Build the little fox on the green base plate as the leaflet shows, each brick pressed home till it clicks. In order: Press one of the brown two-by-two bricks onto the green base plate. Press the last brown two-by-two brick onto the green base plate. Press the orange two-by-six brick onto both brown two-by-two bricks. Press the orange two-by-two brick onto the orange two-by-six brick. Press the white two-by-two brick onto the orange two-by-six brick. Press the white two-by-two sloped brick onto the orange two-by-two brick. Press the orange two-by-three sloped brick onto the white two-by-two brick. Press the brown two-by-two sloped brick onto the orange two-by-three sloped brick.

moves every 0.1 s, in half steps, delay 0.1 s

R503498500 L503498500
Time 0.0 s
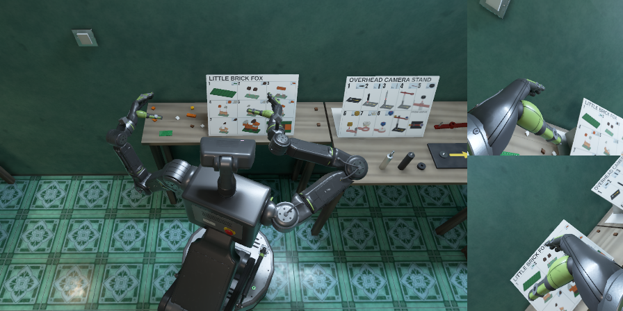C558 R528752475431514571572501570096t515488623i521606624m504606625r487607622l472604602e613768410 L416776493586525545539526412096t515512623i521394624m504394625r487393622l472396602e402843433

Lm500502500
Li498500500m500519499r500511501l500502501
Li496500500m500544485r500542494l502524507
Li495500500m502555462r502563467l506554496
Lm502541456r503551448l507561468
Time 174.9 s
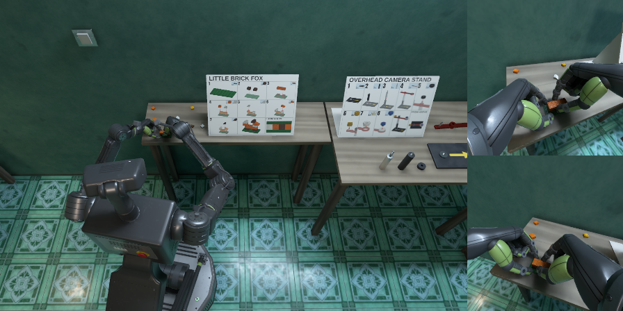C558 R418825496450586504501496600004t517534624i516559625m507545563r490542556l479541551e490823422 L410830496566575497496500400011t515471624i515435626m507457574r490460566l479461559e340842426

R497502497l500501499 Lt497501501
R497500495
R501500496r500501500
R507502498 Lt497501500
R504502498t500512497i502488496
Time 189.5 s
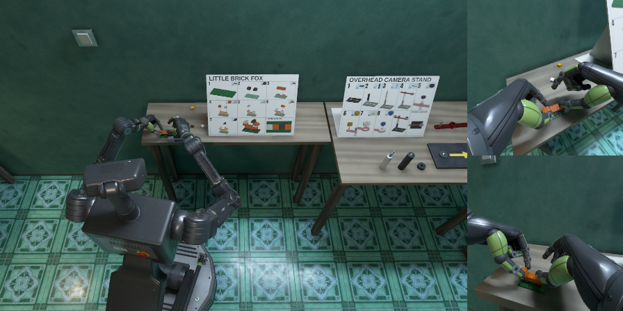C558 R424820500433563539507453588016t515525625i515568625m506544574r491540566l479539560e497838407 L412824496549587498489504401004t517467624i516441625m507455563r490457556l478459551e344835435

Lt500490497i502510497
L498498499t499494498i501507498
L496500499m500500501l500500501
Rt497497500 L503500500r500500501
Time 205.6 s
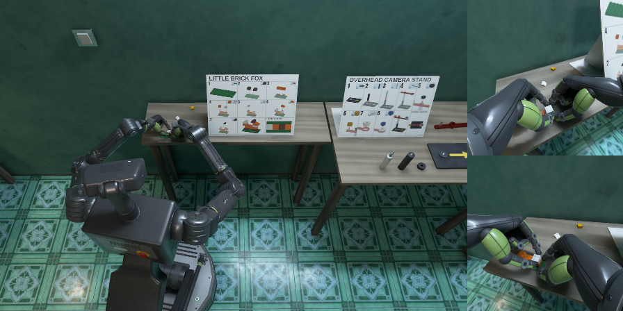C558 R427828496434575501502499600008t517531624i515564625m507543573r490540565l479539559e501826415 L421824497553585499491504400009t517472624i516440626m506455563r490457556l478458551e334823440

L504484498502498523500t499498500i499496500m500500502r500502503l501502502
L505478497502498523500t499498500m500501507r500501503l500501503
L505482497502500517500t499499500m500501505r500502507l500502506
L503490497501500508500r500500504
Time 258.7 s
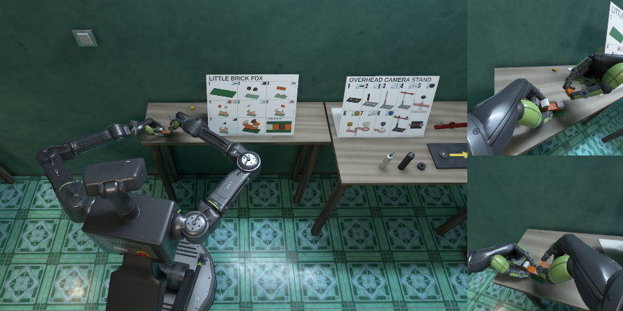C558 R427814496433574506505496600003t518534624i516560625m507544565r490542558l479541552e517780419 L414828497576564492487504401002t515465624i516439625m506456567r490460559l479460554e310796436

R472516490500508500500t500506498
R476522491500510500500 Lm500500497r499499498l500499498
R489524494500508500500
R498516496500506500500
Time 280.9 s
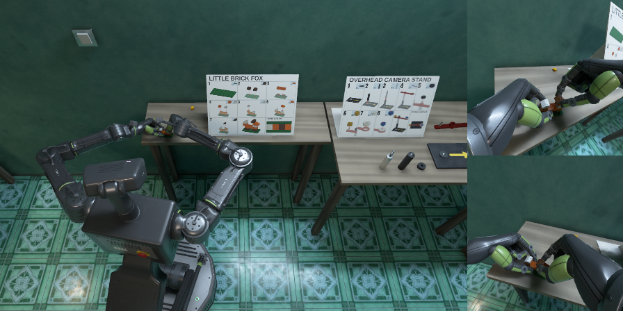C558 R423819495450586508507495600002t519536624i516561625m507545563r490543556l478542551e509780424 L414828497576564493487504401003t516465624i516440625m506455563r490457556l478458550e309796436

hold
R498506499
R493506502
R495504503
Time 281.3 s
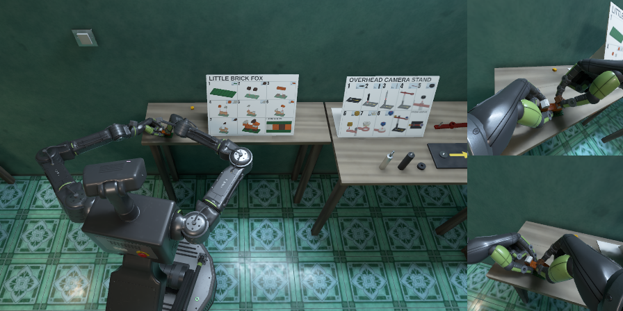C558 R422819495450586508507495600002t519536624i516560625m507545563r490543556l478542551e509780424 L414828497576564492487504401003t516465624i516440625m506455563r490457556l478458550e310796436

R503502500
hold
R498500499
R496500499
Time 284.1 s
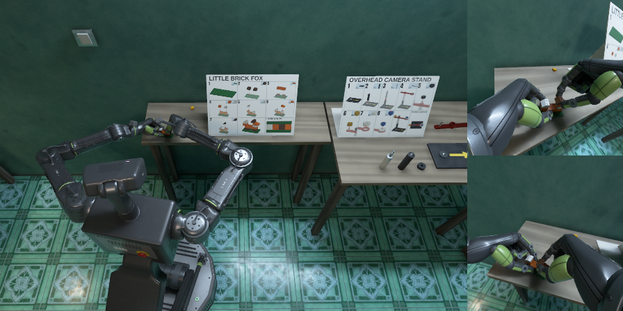C558 R422819494450586507507496600002t518536624i516561625m507545563r490543556l478542551e509780424 L414828497576564492487504401003t516465624i516439625m506455563r490457556l478458550e309796436

R501508498
hold
R503510500t500523491
hold
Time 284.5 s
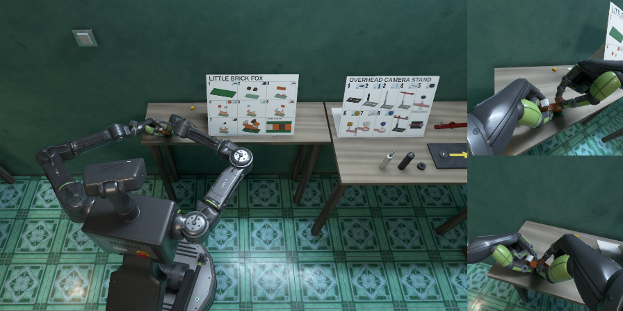C558 R422819495450586508507495600002t519536624i516561625m507545563r490543556l478542551e509781424 L414828497576564492487504401003t516465624i516439625m506455563r490457556l478458550e310796436

R503510497
R501512498
hold
hold
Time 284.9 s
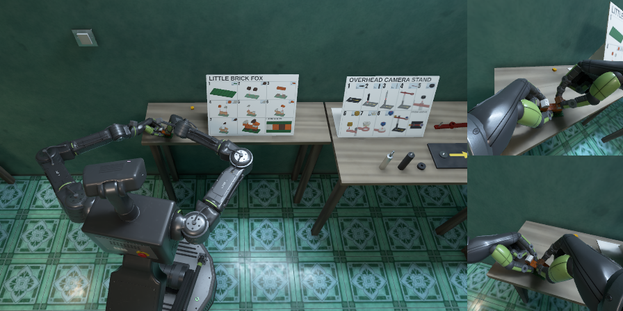C558 R422819495450586508507495600002t518536624i516560625m507545563r490543556l478542551e510781424 L414828497576564492487504401003t516465624i516439625m506455563r490457556l478458550e310796436

Rt500526489i504474489
R503514497t501531485i506470485
R504514498t501532484i505469484
R504516498
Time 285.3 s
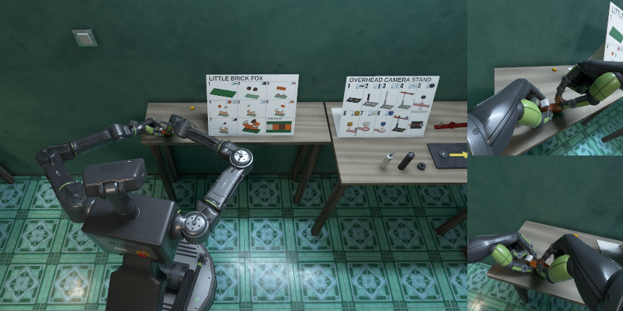C558 R423819494450586508507495600002t519536624i516560625m507545563r490543556l478542551e510781424 L414828497576564492487504401003t516465624i516439625m506455563r490457556l478458550e310796436

R507516498
R505518497
hold
R503518497
R501518498
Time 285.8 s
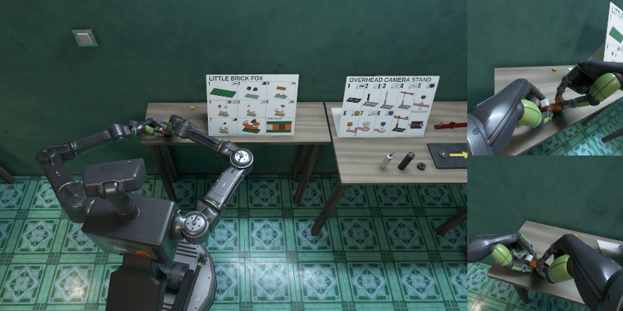C558 R423820494449586508507495600001t519536624i516560625m507545563r490543556l478542551e510781424 L414828497576564492487504401003t516465624i516439625m506455563r490457556l478458550e310796436

R498518499
Lt504488496
R498518499
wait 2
R498516499t500518493i503482493 Lt502493498i501508498
R498512499t500502500i500498500 Lt500499500i500501500
R498510499t500498500i499502500 Lt500502500i500498500
R498508499t500497500i499504500 Lt500504500i500496500
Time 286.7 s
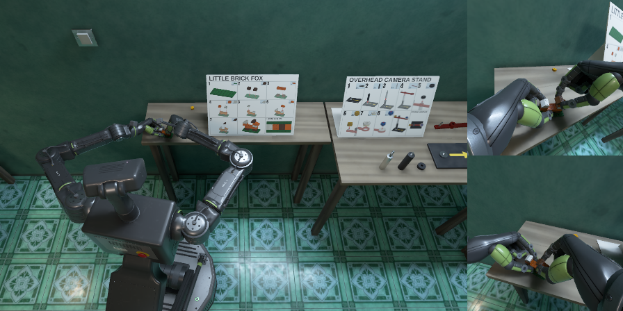C558 R423820495450586508508495600003t519535624i517560625m507545563r490543556l478542551e510781424 L414828497576564492487504401004t516465624i516438626m506455563r490457556l478458550e310796436

R500498497t499489500i500509500m500500502r500499502l500499501 Lt501510500i500491500m500500502r500501502l500501501
R500488497t497475499i500523499m500498504r500499504l500499503 L500498497t500523500i499480500m500502504r500501504l500501503
R500476497t497480500i499517500m500498507l501498506 L491496498t499519500i499484500m500500506l501502506
R504468495502500501500m499499508r500499506 L482494500t499512500m500500506r500501506l500501504
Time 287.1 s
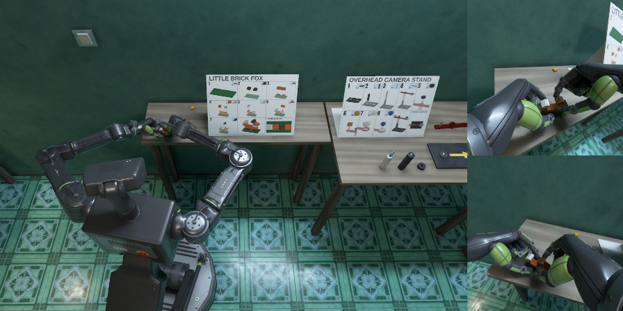C558 R422820495450586507507496600028t517518624i516577625m507544566r490542558l478540553e509781424 L414828497576564492487504401027t516481625i515423626m506456566r490458558l478459553e309796436

R514464483505496507500t498497500m499500506l501500502 L475488502m500500506
R528464466507492514500t499500500m500501504r500501503l500500502 L473482501m500501505r500500503l500500502
R548470446506490518500r500500502 L467470496503504500500r500500502
R559476429506488518500m500500501r500500502l500500502 L460460485506508499500m500500502r500500502
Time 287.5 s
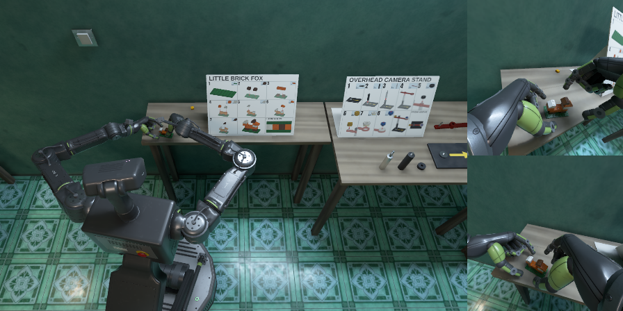C558 R426813490445583508504493600037t515512624i515582625m506544573r490541563l478540557e519781418 L408825498576564492487504401036t515489625i515418626m506456573r490459563l478460557e305793432

R559480426507488519500e581514424 L450450466508510499500l501500502
R553484433507488519500l501500501e568510424 L444446448508510499500r500500502
R543488445505488519500r500499501l501500501 L446448442507510498500
R537490455503488518500 L452454445507510498500l500501501
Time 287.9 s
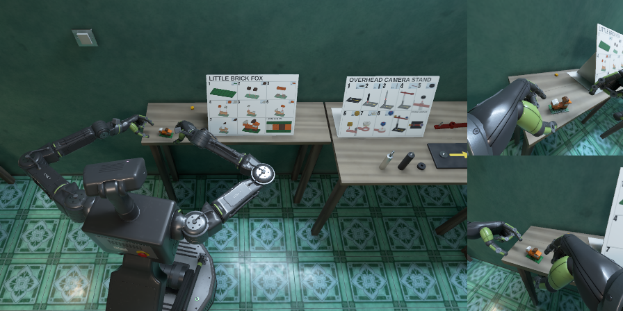C558 R436809477435575508498488599036t515512624i515582625m506544574r490541565l478540558e531783405 L399817492576564491481509402036t515489625i515418626m506456574r490459565l479460559e298789424

R527492468505486519500 L460460451507510498500
R519496480504488517500 L468468460507510498500
R510498491504492511500 L476478472507510498500
R504498495 L484484482507510498500
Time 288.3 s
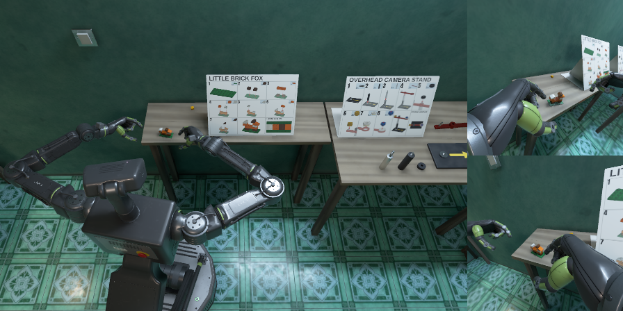C558 R442807470425566504491484598036t515512624i515582625m506543574r490540566l479540559e538786394 L390808481576564489475515404037t515489625i515418626m506456574r490459566l478461560e290786412

hold
L498496496
hold
hold
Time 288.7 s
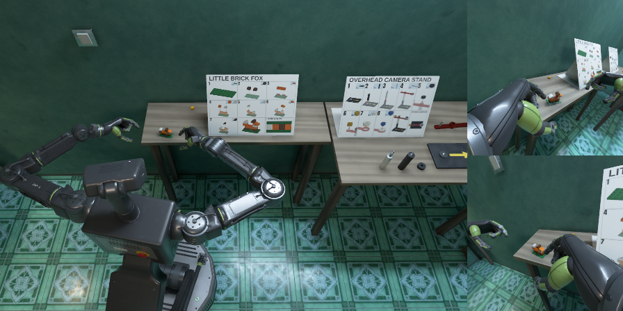C558 R442807469423564503490483598036t515512624i515582625m506543574r490540566l479540559e539786393 L387806479576563488471518406037t515489625i515418626m506456574r490459566l478461560e289786409

hold
hold
hold
hold
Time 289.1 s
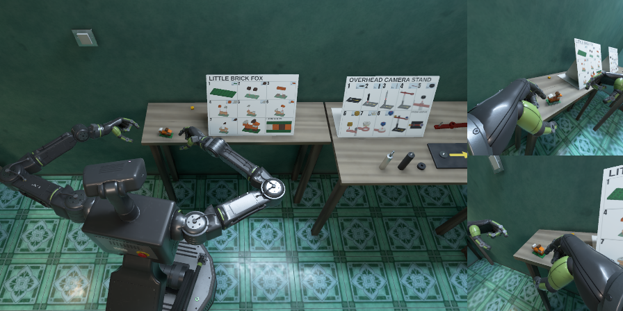C558 R442807469424564503490483598036t515512624i515582625m506543574r490540566l479540559e539786393 L387806479576563488471518406037t515489625i515418626m506456574r490459566l478461560e289786409

hold
hold
hold
hold
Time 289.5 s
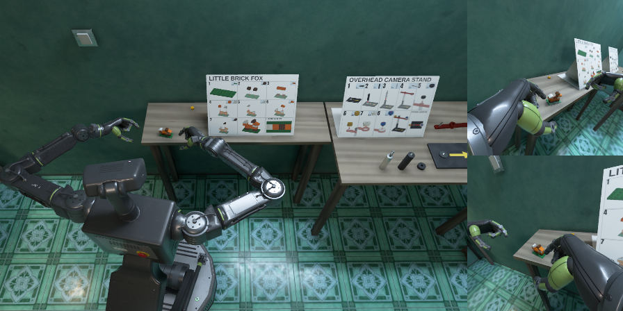C558 R442807469424564503490483598036t515512624i515582625m506543574r490540566l479540559e539786393 L387806479576563488471518406037t515489625i515418626m506456574r490459566l478461560e289786409

done
